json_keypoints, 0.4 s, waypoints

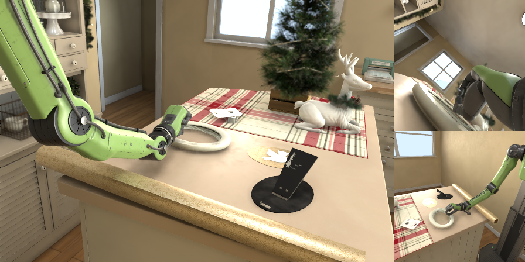R 603 -278 58, 87 -9 -49, 49 12 86, 0, tips 18 34 108, 20 50 107, 6 45 63, -10 43 56. Camera -283 -699 443, 85 36 -39, 41 -91 5
{"arm": {"points": [498.5, -268.1, 116.6, 597.9, -279.6, 49.6, 607.8, -277.2, 66.8], "thumb": [18.0, 34.0, 108.2], "index": [19.6, 49.9, 107.3], "middle": [6.3, 44.9, 62.7], "ring": [-10.2, 42.9, 55.7]}}

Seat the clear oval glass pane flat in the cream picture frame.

{"arm": {"points": [513.1, -276.2, 131.7, 594.2, -278.1, 41.3, 617.7, -279.0, 70.1], "thumb": [17.0, 21.3, 105.7], "index": [17.3, 65.7, 107.2], "middle": [6.3, 43.9, 67.5], "ring": [-10.2, 41.7, 60.8]}}
